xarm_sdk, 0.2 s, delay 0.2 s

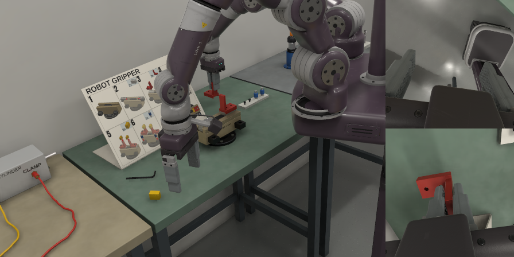R 574 -327 88, 1 -1 -100, -93 38 -1, 14. L 323 433 207, 0 0 -100, 0 -100 0, 94. Base. Camera -99 1131 764, 42 -77 -47, -90 -42 -12
right.set_servo_cartesian([574.2, -326.5, 87.5, -179.5, -0.2, -112.1])
right.set_gripper_position(124)
left.set_servo_cartesian([322.6, 432.6, 207.1, 179.9, 0.1, 0.0])
left.set_gripper_position(850)
base.move(0.0, 0.0, 0.0)

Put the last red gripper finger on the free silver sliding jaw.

right.set_servo_cartesian([574.2, -326.4, 95.5, -179.7, -0.3, -112.1])
right.set_gripper_position(0)
left.set_servo_cartesian([322.8, 432.7, 207.0, 180.0, 0.1, 0.0])
base.move(0.0, -0.1, 0.0)
